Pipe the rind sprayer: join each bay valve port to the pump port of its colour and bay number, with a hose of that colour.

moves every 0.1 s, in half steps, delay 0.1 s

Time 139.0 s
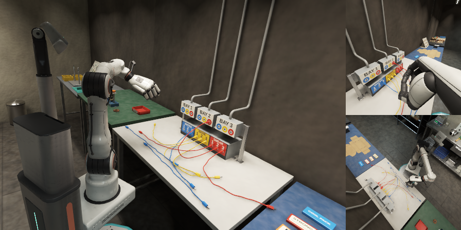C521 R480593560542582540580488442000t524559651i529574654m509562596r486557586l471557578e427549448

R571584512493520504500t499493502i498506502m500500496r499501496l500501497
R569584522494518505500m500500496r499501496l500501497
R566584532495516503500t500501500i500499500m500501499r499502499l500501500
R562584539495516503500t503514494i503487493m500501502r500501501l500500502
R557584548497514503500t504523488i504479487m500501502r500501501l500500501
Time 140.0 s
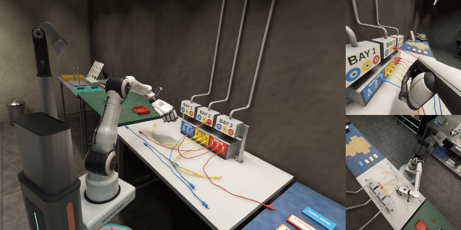C521 R513639581544588519562486423000t524559651i529574653m509563590r486560580l469559573e439564496

R534580549500506500500
R529572542500504500500t500500501i499501501l501500503
R525556530t500502500
R519540520502500501500
R510520509502500501500t501501498i500500498
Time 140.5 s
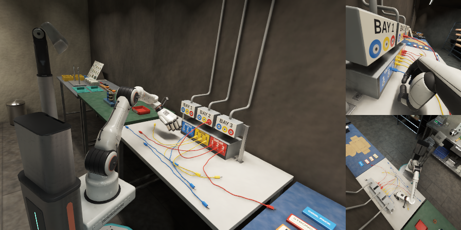C521 R521658592544588515557485419000t524555654i527580657m508562605r486557594l470555585e444579512

R502506501t502511494i502491493m500500496r500500497l500501497
Rt503519489i503483488m501499495r500500496l501500496
Rt503520489i503483488m501500495r500500496l501501496
Rt502513493i502489493m500500495r500500496l501501496
Rt502508496i502493496m500500495r500500496l501501496
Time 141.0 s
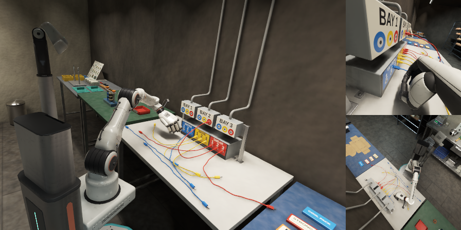C521 R522660593544588516557486419000t524561650i527576653m509562600r486557589l470556580e445579512

Rt501503498i501497498m500500496r500501496l500501497
R499498498t500498500i499502500m500500496r500501496l500501497
Rt500493502i499506502m500500496r500501496l500501497
Rt499492503i498507503m500500496r500501496l500501497
Rt500499501i500500501m500502498r499502498
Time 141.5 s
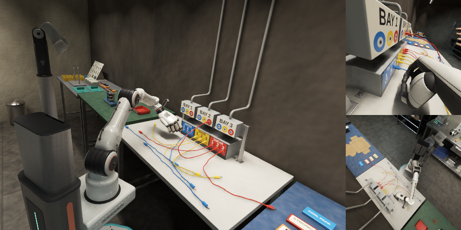C521 R522660593544588516557486419000t525556652i527581655m509562592r486558582l470558575e445579512

Rt502512495i502487494m500501501r499502501l500500501
Rt503522488i504478487m500501501r499501501
Rt503518489i503482489m500501499r500501499l501500500
Rt503515491i503485491m500500497r500501497l500501498
R501484490502504501500t502509494i503491494m500500499r500500499l500500499
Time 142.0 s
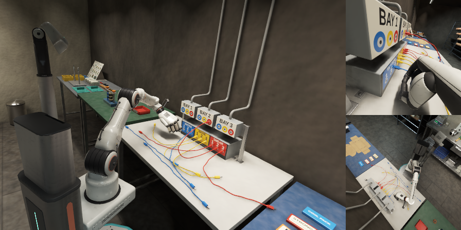C521 R522660593544588516557486419000t524561650i527575653m509564591r486560582l469559574e445579512

R503464476502508501500t501496500i501504500m500501505r500499502l500499502
R506450452502512501500t499483504i498516504m500499508r500497509l500498506
R507448427502514501500t499480505i497519505m500497512r500498507l501497510
R510454409502514501500t499486503i497512503m500499510
R514460400502512501500t500496501i499503501r500500503l501499504
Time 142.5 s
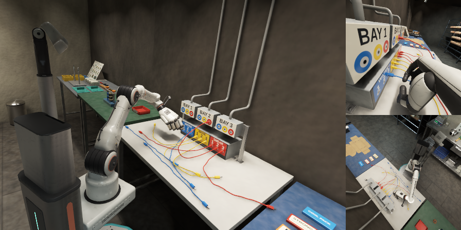C521 R523650581545588514550488414012t524543654i526592657m509561601r486557589l469556582e444569501

R517464397502512501500i499499500r500500503l501500502
R520468395500514500500t500501500i499498500r500500503
R522472394500514500500t500501500r500500503
R526476395500514500500t500502500i500498500
R530480396500514500500
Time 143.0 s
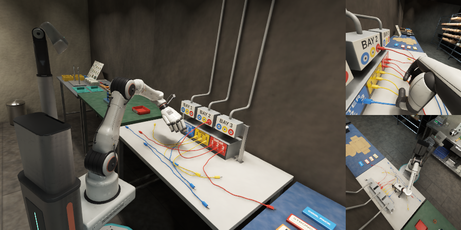C521 R528642553546588511541490409013t524542654i524592657m509562605r486557593l470555585e442557482

R534482395500514500500
R538486397500516500500
R542490398500516500500
R547494401500514500500
R552496400500514500500i500499500
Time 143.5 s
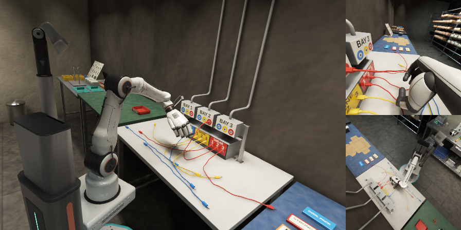C521 R538638525547588507529492405012t524544654i525590657m509562605r486557593l470555585e441553468

R555500404500514500500
R558504407502514501500
R562508410502514501500t500501500
R563512412500514500500
R564516415501514498500
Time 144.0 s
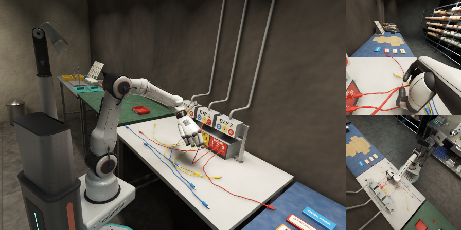C521 R554639500547588504518495402011t524544654i525590657m509562605r486557593l470555585e444552463

R567518413501514498500
R566518415501514498500
R566522417501512498500
R568524418501512498500
R568526418501512498500
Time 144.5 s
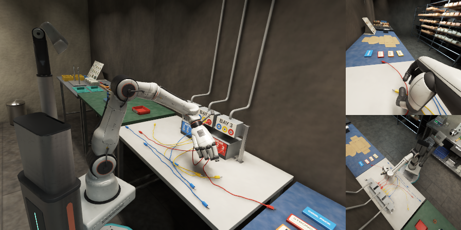C521 R572645477547588500506496400010t524545654i525590657m509562605r486557594l470555585e454554462

R566528417501512498500
R566530417501512498500
R566532417501514498500
R563534418502514499500
R557536425502514499500
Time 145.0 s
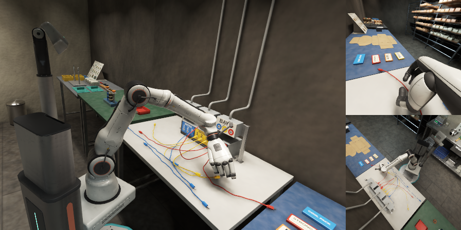C521 R590653454547588496494498400010t524545654i525590657m509562605r486557594l470555585e468560460

R549536433501512498500
R535536450501512498500
R524534467501512498500
R513524483501508498500
hold
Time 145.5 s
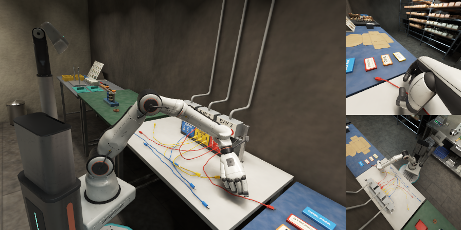C521 R600663440546589492483500401010t524545654i525590657m509562605r486557594l470555585e480567459

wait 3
R498498499
hold
hold
R496498501
hold
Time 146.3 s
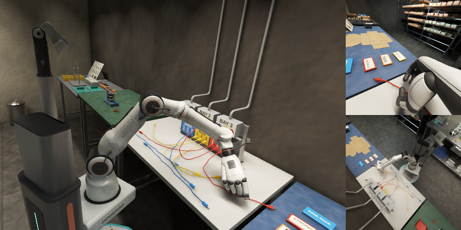C521 R600663440546588492483500401010t524545654i525590657m509562605r486557594l470555585e480567459

hold
hold
R510514495
R519530491
R524538490
R521532492t500502500i500497499
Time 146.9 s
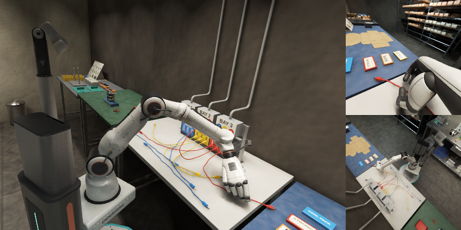C521 R603668439546588492483500402010t524545654i525590657m509562605r486557594l470555585e484571459

R512526493t500504500i500494500
R502518499
R496510501i501495500
Rt500502501i501495501
R496510499
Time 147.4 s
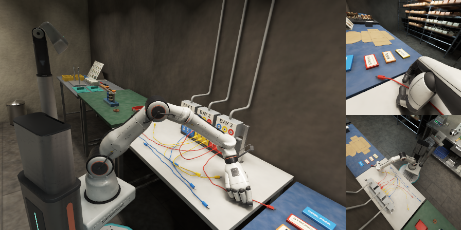C521 R606672438547588492483500401003t525549654i526583656m509562605r486557594l470555585e486573459

Rt499503501i500496501
Ri500495500
Rt499503500i500495500
Rt498504500
R496508499i500496500
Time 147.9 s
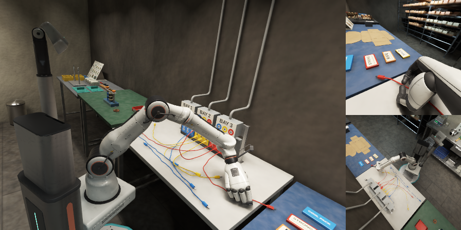C521 R606672438547588492483500401000t526552654i527575656m509562605r486557594l470555585e486573459

R496496499t498504501
R496482499t499504500i501496499
R498464499t499505500i501496499
R498452501t499502498i500497498
R498466501t500507497i501493496m500500497r500500497l500500497
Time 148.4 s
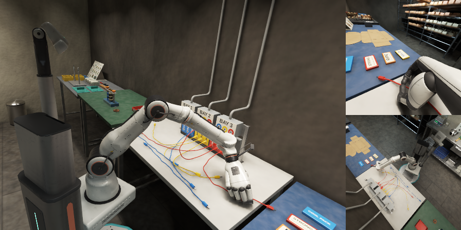C521 R606667438546588492483500401000t525554656i527574658m509562605r486557594l470555585e484571459

Rt500511494i502489493m500499495r500500496l501500496
Rt501513494i503488493r500500496l501501496
Rm500500495r500500496l501501496
Rm500500495r500500496l501501496
Ri498489493m500500496r500501496
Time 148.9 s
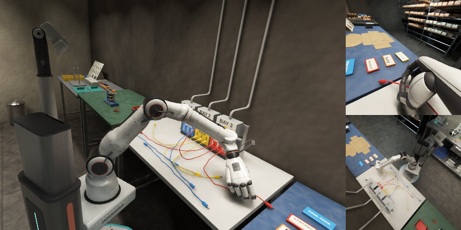C521 R606665438546588492483500401000t528555656i531573657m509562598r486557588l470556579e484570459

Rm500500496r500501496l500501497
Rm500500496r500501496l500501497
R498496499t501514492i502487492m500500496r500501496l500501497
R491480502500498500500t503521488i505480487m500501497r499502498l500501498
R481460507500496500500t503526484i504476483m500502498r499502498l500501498
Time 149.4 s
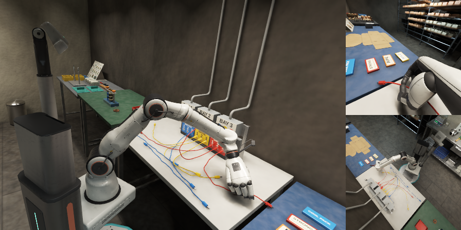C521 R606664438546588492483500401000t526555656i529573657m509562591r486558581l470558574e483570458

R463444514500494500500i504476482
R446440520500494500500t503527484m500501499r500502498
R430458527500492500500
R419486537499490502500t504526484
R420526537499488502500
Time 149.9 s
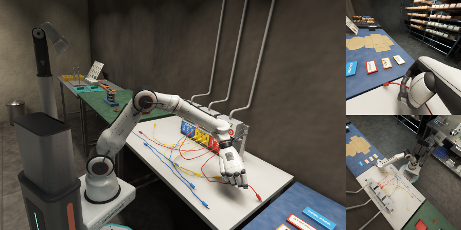C521 R592652443547588495490500401000t525556655i527573657m510564589r486561579l469559572e466559458

R428554531500486500500
R441566524500486500500
R453560520501486502500
R465552513501486502500
R477542506501488502500
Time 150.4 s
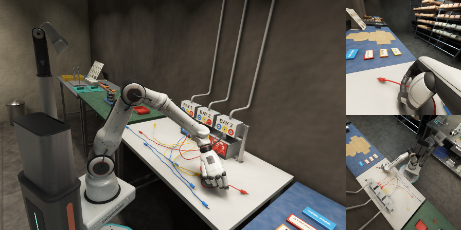C521 R576667451547588501503500400000t525556655i527573657m510564589r486561579l469559572e459556458

R489524503
hold
R498498499500500500500
hold
hold
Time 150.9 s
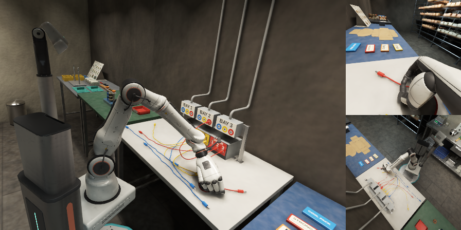C521 R574671452547588503507500400000t525556655i527573657m510564589r486561579l469559572e459556458

Rl500501500
Rt502518489i503484489m500499502r500499502l500500502
Rt499497498i499506498m500500503r500499505l501498505
Rt498478502i497524502m499499508r500499508l501498507
Rt497474503i495529503m499497512r500497511l501497509
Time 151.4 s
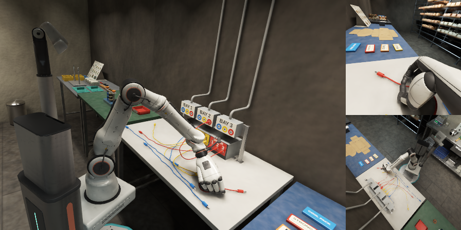C521 R574671452547588503507500400000t525554654i527577655m509563592r486560583l469558576e459556458

Ri497522503m500499506
Rt499489502m500500507
Rt499494501i499504500r500500502l501500502
Rt499494503i499504503
Rt498489512i498510514l500500501
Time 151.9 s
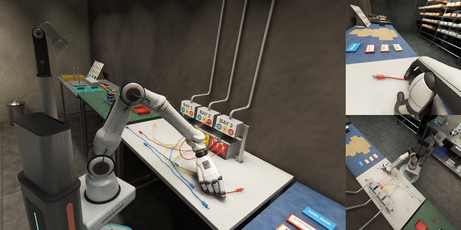C521 R574671452547588503507500400032t523530657i523604659m509562605r486557593l470555584e459555458

Rt498486518i499516520
Rt496484515i500516517
Rt496484508i501517509
Rt497487502i499522503
Rt496490499i499525500
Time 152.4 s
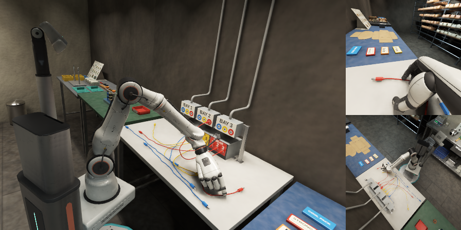C521 R574666452548588502506499400047t526516677i524606679m509562605r486557594l469555585e457555457

R503528497t496491498i498527499
R501516496t498493498i497529498
R500494494t496494499i496525497
R499474496t496498499i496518497
R501470498t497502501i497504498
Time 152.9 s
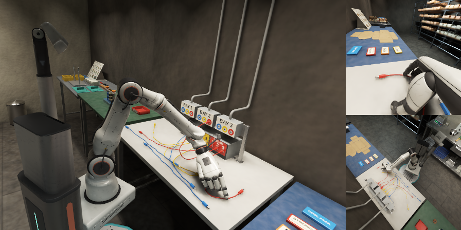C521 R574665452547588502506499400072t523506675i521637678m509562605r486557594l469555585e455554457

R498484499t499503502i500489501
Ri501486501
Ri502489501
Ri501495500
hold
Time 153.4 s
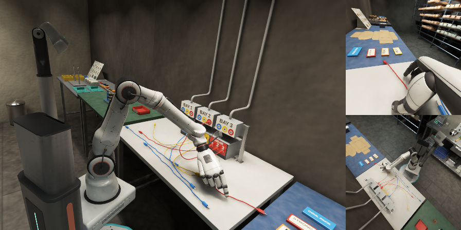C521 R574662452547588503507500400063t521509677i521625678m509562605r486557594l469555585e454554456

R500498500i500498500
R502494499500502500500t501506500i500493500
R503492497500504500500t501511500i500487496
R508492494500506500500t501511498i500488492
R513494491500506500500t500509493i501488483
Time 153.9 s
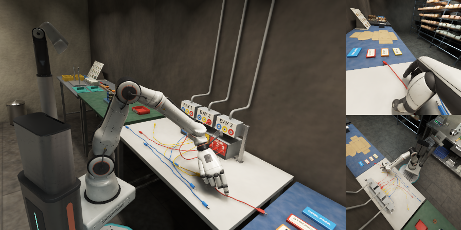C521 R575661451547588502505500400049t522517677i522612675m509562605r486557594l469555585e455554457

R516496488500506500500t500509486i502489483
R519496485500506500500t500507486i502490489
R521496483500506500500i502490496
R524496482501508498500t501506491i501490499
R525498480499508498500t502511494i501490500
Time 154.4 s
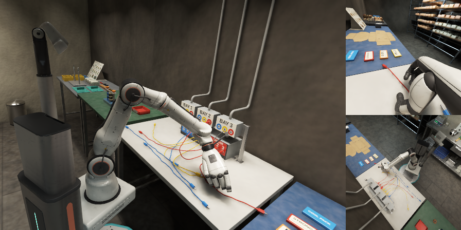C521 R581660448546589500499500400027t522530660i524594657m509562605r486557594l469555585e461556457

R525498480498508499500t502510496i500495500
R527498479500508500500t501507499i500496500
R529498479500510500500t500506500
R528500477501510498500t500499499i500498499
R528502477501508498500t501506497i502490496m500500498r500500497l501501498
